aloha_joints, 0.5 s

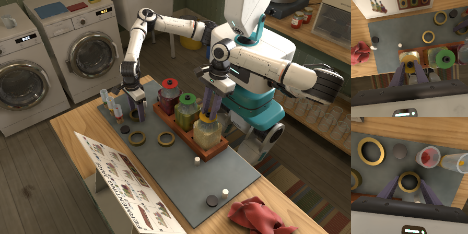R joints 111 36 -117 89 -72 77 -134, 513 -211 907, 0 0 -100, 0 -100 0, 74. L joints 137 36 -102 114 -59 88 -105, 374 122 1088, 18 0 -98, 0 -100 0, 32. Torso joints 314. Base. Camera 887 640 1824, -40 -57 -72, -80 60 -3
[2.389, 0.622, -1.786, 1.990, -1.032, 1.530, -1.841, 0.25, 1.945, 0.634, -2.039, 1.546, -1.258, 1.349, -2.332, 0.58, 0.314, 0.000, 0.000, 0.000]

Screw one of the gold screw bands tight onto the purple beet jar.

[2.466, 0.545, -1.881, 1.818, -0.946, 1.600, -1.534, 0.25, 2.070, 0.622, -1.966, 1.480, -1.165, 1.523, -2.570, 0.50, 0.314, 0.000, 0.000, 0.000]
